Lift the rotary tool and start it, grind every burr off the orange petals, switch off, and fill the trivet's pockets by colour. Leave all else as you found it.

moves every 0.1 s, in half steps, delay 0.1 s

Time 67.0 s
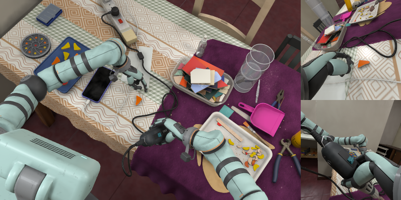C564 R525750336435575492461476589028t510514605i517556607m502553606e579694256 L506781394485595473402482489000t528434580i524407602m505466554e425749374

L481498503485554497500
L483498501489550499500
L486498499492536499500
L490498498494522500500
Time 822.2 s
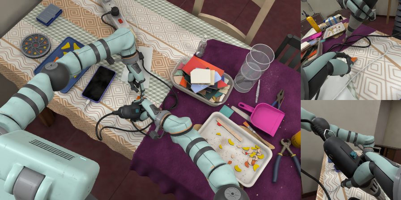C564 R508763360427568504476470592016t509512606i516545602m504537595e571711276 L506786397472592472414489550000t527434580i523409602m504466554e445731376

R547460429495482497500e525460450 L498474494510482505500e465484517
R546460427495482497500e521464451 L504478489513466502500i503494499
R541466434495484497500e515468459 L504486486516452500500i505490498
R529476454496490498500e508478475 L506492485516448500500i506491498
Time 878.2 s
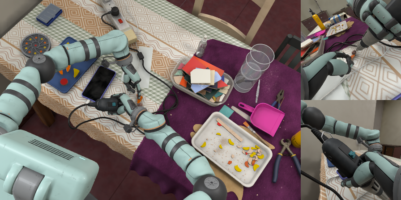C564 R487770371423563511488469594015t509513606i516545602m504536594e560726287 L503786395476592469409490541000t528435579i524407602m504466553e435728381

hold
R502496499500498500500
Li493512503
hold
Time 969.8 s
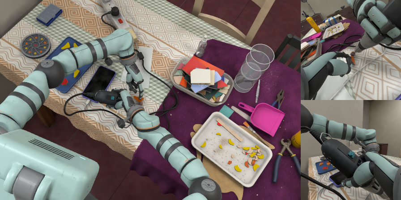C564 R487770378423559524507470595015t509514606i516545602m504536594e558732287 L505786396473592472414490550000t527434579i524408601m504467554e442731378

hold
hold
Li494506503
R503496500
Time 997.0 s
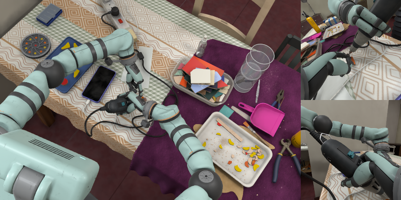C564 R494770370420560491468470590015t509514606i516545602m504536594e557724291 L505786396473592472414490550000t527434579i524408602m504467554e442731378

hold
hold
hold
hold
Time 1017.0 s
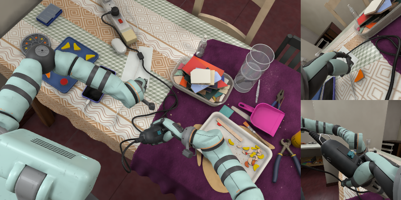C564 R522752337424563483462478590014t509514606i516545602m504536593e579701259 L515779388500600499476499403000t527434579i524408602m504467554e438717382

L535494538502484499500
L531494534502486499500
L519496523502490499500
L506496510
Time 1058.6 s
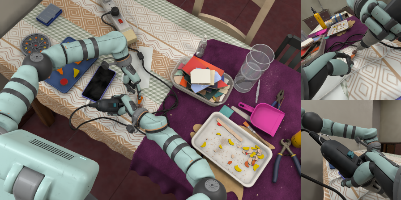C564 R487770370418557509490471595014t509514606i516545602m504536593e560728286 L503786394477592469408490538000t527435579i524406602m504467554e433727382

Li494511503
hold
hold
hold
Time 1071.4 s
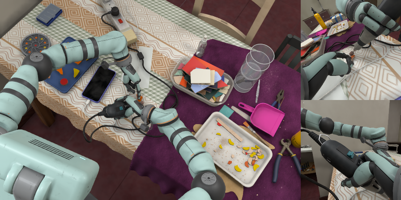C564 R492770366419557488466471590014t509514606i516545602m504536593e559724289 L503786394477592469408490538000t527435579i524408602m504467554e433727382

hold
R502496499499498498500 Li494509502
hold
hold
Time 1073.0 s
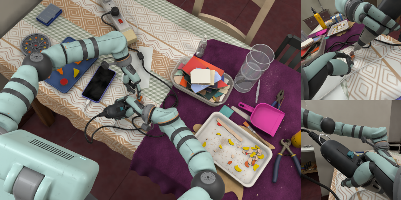C564 R492770365419557486464471589014t509514606i516545602m504536593e558723290 L503786394477592469408490538000t527435579i524409602m504467554e433727382

R502496499
hold
R502496499500498500500 Li495509503
hold
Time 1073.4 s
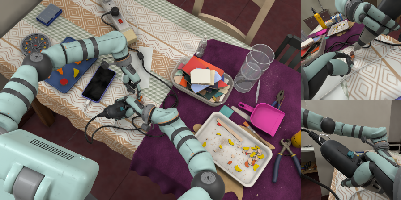C564 R492770365419557486464471589014t509514606i516545602m504536593e558723290 L503786394477592469408490538000t527435579i524409602m504467554e433727382

hold
Li494508502
hold
hold
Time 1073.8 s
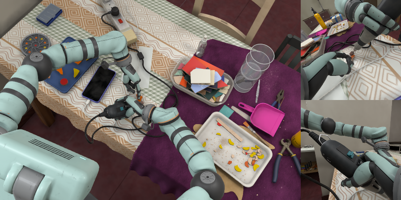C564 R492770365419557485464471589014t509514606i516545602m504536593e558723290 L503786394477592469408490538000t527435579i524408602m504467554e433727382

hold
hold
hold
R502496499
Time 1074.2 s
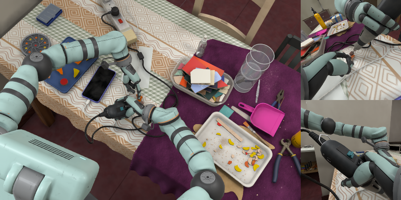C564 R492770365419557485464471589014t509514606i516545602m504536593e558723290 L503786394477592469408490538000t527435579i524408602m504467554e433727382

R503496497502498499500
R504496499500496500500
R504494499500496500500
hold
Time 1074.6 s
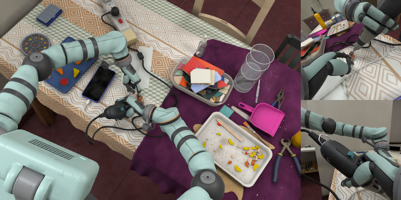C564 R493770365419557484462471588014t509514606i516545602m504536593e558723290 L503786394477592469408490538000t527435579i524408602m504467554e433727382

R503496497499498498500
hold
R502496499500498500500
hold
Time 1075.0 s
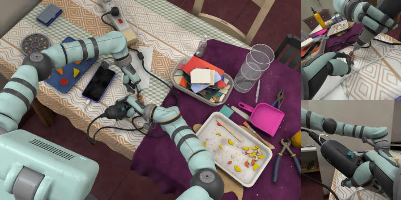C564 R493770365420557483461471587014t509514606i516545602m504536593e558723290 L503786394477592469408490538000t527435579i524407602m504467554e433727382

hold
R502496499
Li494510503
R502496499502498499500
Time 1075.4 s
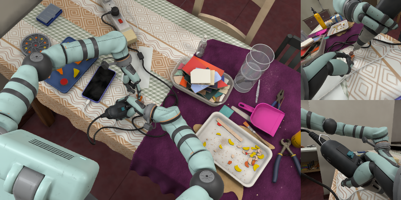C564 R493770365419557482461471587014t509514606i516545602m504536593e558723290 L503786394477592469408490538000t527435579i524407602m504467554e433727382

hold
hold
R502496499
hold
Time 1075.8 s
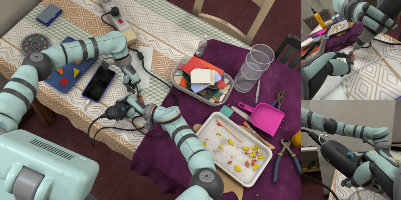C564 R493770365420557482460471587014t509514606i516545602m504536593e558723290 L503786394477592469408490538000t527435579i524407602m504467554e433727382

R502496499500498500500
hold
hold
hold
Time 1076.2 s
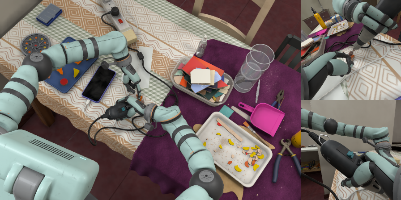C564 R493770365420557482459471586014t509514606i516545602m504536593e557723291 L503786394477592469408490538000t527435579i524407602m504467554e433727382

R502496499
hold
hold
R502496499499498498500
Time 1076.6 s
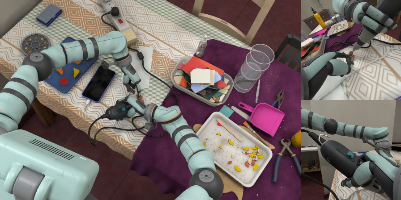C564 R493770365420557482459471586014t509514606i516545602m504536593e557723290 L503786394477592469408490538000t527435579i524407602m504467554e433727382

hold
hold
hold
Li493511502
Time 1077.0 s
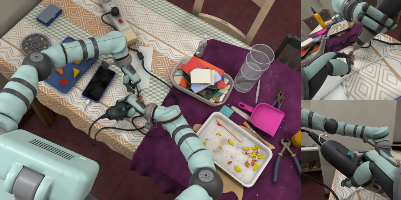C564 R494770364420557481459471586014t509514606i516545602m504536593e557723291 L503786394477592469408490538000t527435579i524407602m504467554e433727382

hold
R503496500500498500500
Li494512503
hold
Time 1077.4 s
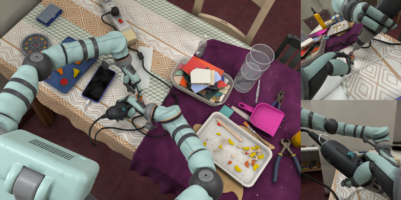C564 R494770365420557480458471586014t509514606i516545602m504536593e557723291 L503786394477592469408490538000t527435579i524408601m504467554e433727382

hold
hold
hold
hold
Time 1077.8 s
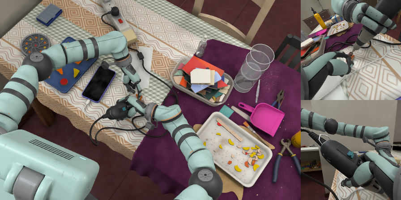C564 R494770365420557480458471586014t509514606i516545602m504536593e557723291 L503786394477592469408490538000t527435579i524409602m504467554e433727382

R502496499 Li494512504
hold
R502496499500498500500 Li494511504
Li494509503
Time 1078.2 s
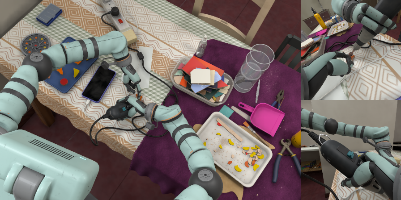C564 R494770365420557480458471586014t509514606i516545602m504536593e557723291 L503786394477592469408490538000t527435579i524409602m504467554e433727382

hold
hold
Li495509502
Li495508502
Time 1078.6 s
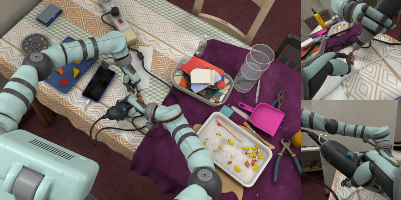C564 R494770364420557479457471586014t509514606i516545602m504536593e557723291 L503786394477592469408490538000t527435579i524409603m504467554e433727382

hold
hold
hold
R502496499500498500500
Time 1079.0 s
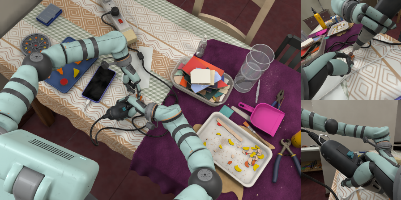C564 R494770365420557479457471586014t509514606i516545602m504536593e557723291 L503786394477592469408490538000t527435579i524408602m504467554e433727382

R504496499
R504496499502496499500
R503496497 Li494508502
R503496497500496500500
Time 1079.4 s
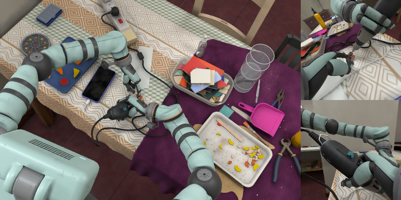C564 R494770364421557478456471585014t509514606i516545602m504536593e556723292 L503786394477592469408490538000t527435579i524408602m504467554e433727382

R503496497
R503496497499496498500 Li495507503
R503496497
R503496497500496500500
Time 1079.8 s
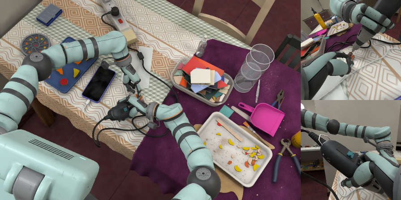C564 R495770364421557476454471584014t509514606i516545602m504536593e556723292 L503786394477592469408490538000t527435579i524408602m504467554e433727382

R503496497 Li495506502
R504496499500496500500
R504494499
R503494497502496499500
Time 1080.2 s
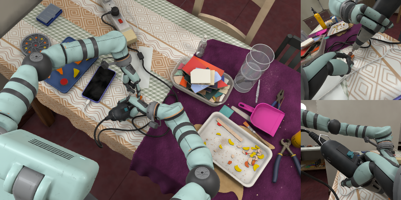C564 R496770364422557474451471583014t509514606i516545602m504536593e555723293 L503786395477592469408490538000t527435579i524407602m504467554e433727382

R502496496 Li494506502
R503496497500496500500
R503496497
R503496497500498500500
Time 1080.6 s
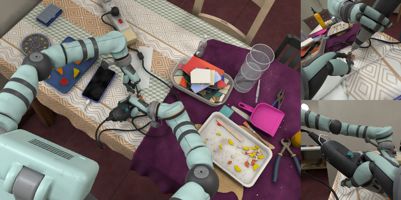C564 R496770363423557472450471581014t509514606i516545602m504536593e554723293 L503786395477592469408490538000t527435579i524407602m504467554e433727382

Li494507502
hold
R502496499500498500500
Li494509502
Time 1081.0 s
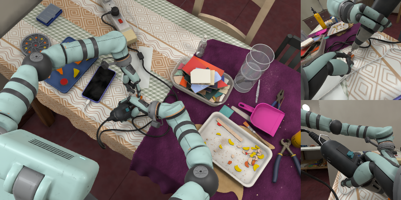C564 R496770363423557472449471581014t509514606i516545602m504536593e554723293 L503786395477592469408490538000t527435579i525407602m504467554e433727382

hold
hold
Li494510502
hold
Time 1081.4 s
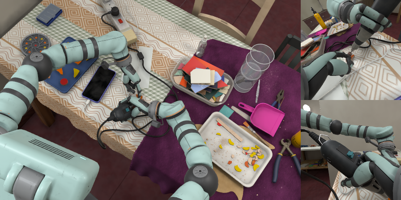C564 R496770363423557471449471581014t509514606i516545602m504536593e554723293 L503786394477592469408490538000t527435579i524407601m504467554e433727382

Li494508502
Li494507503
hold
R502496499500498500500
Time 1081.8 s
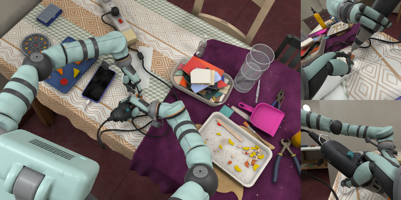C564 R496770363423557471449471581014t509514606i516545602m504536593e554723293 L503786394477592469408489538000t527435579i524407601m504467554e433727382

Li494509503
Li493511503
Li493511504
Li493511504
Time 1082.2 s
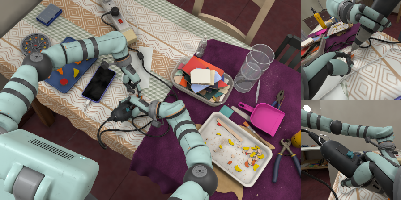C564 R497770363423557471448471580014t509514606i516545602m504536593e554723294 L503786394477592469408489538000t527435579i524407601m504467554e433727382

Li494512504
hold
hold
R502496499502498499500
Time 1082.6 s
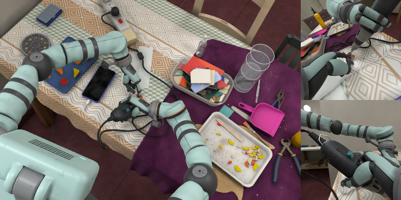C564 R497770363423557471448471580014t509514606i516545602m504536593e554723294 L503786394477592469408490538000t527435579i524407602m504467554e433727382

hold
hold
hold
hold
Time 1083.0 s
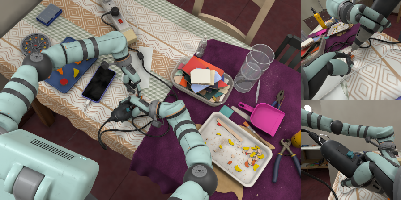C564 R497770363423557471448471580014t509514606i516545602m504536593e554723294 L503786394477592469408490538000t527435579i524407602m504467554e433727382

hold
Li494512503
hold
hold
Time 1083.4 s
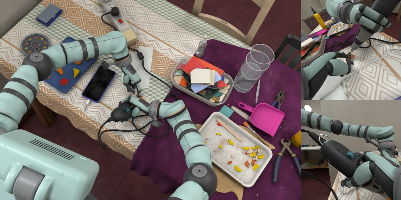C564 R497770363423557471448471580014t509514606i516545602m504536593e554723294 L503786394477592469408490538000t527435579i524407602m504467554e433727382

R502498499499498498500
hold
R502496499500498500500
hold
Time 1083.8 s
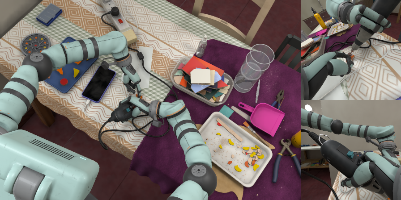C564 R497770363424557470447471580014t509514606i516545602m504536593e553723294 L503786394477592469408490538000t527435579i524408602m504467554e433727382

hold
hold
hold
hold
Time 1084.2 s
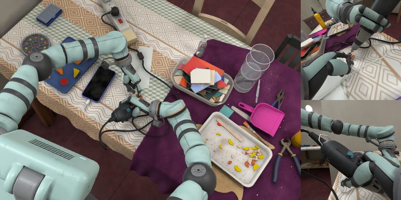C564 R497770363424557469446471579014t509514606i516545602m504536593e553723294 L503786394477592469408490538000t527435579i524408602m504467554e433727382

Li494511503
hold
hold
hold
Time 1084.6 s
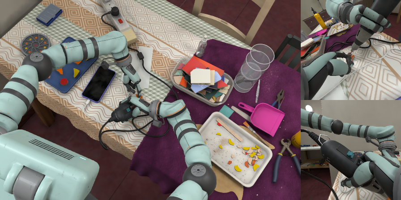C564 R497770363424557469446471579014t509514606i516545602m504536593e553723294 L503786394477592469408490538000t527435579i524408602m504467554e433727382

Li494510503
hold
R500498500
hold
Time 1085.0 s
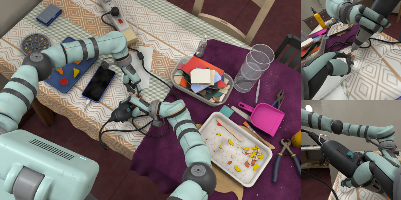C564 R497770363424557469446471579014t509514606i516545602m504536593e553723294 L503786394477592469408490538000t527435579i524408602m504467554e433727382

hold
hold
hold
hold
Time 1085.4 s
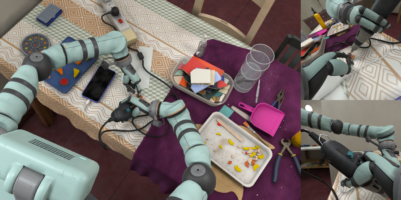C564 R497771363424557469447471579014t509514606i516545602m504536593e553723294 L503786394477592469408490538000t527435579i524408602m504467554e433727382

hold
hold
hold
hold
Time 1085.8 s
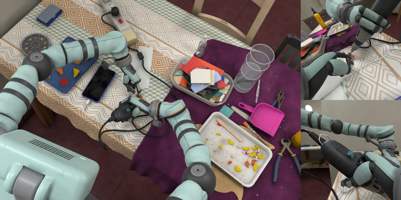C564 R497770363424557469447471579014t509514606i516545602m504536593e553723294 L503786394477592469408490538000t527435579i524408602m504467554e433727382

hold
hold
R501496502 Li495510503
hold
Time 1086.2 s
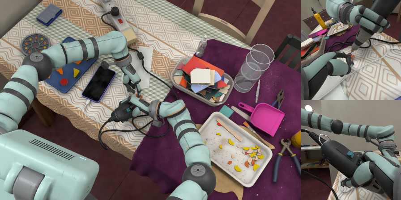C564 R497770363424557469447471579014t509514606i516545602m504536593e553723294 L503786394477592469408490538000t527435579i524408602m504467554e433727382

hold
hold
hold
hold
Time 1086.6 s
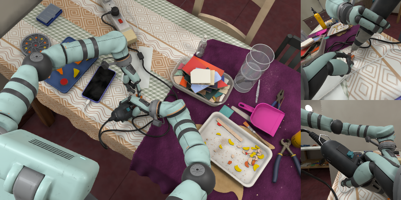C564 R497771363424557469447471579014t509514606i516545602m504536593e552723295 L503786394477592469408490538000t527435579i524408602m504467554e433727382

hold
hold
hold
Li494510503
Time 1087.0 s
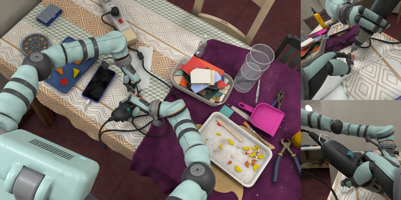C564 R497771363424557469447471579014t509514606i516545602m504536593e552723295 L503786394477592469408490538000t527435579i524408602m504467554e433727382

hold
hold
hold
hold
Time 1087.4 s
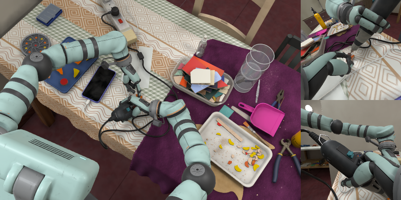C564 R497771363424557469447471579014t509514606i516545602m504536593e552723295 L503786394477592469408490538000t527435579i524408602m504467554e433727382

hold
hold
hold
hold
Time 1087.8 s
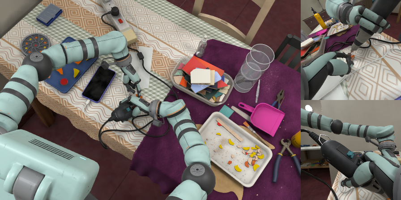C564 R497771363424557469447471579014t509514606i516545602m504536593e552723295 L503786394477592469408490538000t527435579i524408602m504467554e433727382

hold
R502496499500498500500
hold
R502496499
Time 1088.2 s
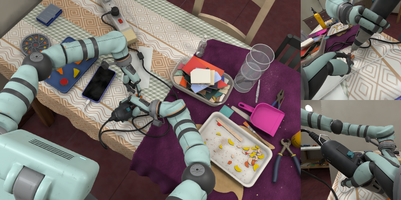C564 R497771363424557469446471579014t509514606i516545602m504536593e552723295 L503786394477592469408490538000t527435579i524408602m504467554e433727382

R502494499502498499500
hold
R502496499500498500500
hold
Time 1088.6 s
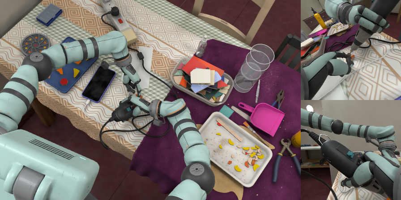C564 R497770363424557469446471579014t509514606i516545602m504536593e552723295 L503786394477592469408490538000t527435579i524408602m504467554e433727382

hold
hold
hold
hold
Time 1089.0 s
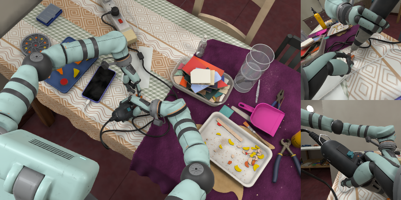C564 R497770363424557468445471579014t509514606i516545602m504536593e552724295 L503786394477592469408490538000t527435579i524408602m504467554e433727382

hold
hold
hold
hold
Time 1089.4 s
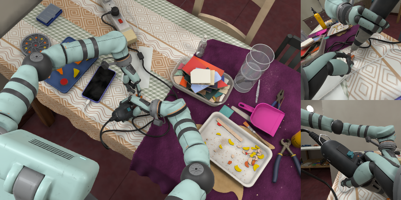C564 R497770363424557468445471579014t509514606i516545602m504536593e552724295 L503786394477592469408490538000t527435579i524408602m504467554e433727382

hold
hold
hold
hold
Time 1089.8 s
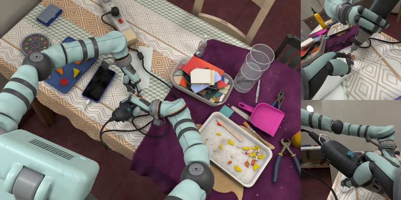C564 R497770363424557468445471579014t509514606i516545602m504536593e552724295 L503786394477592469408490538000t527435579i524408602m504467554e433727382

hold
R500496500500498500500
hold
hold
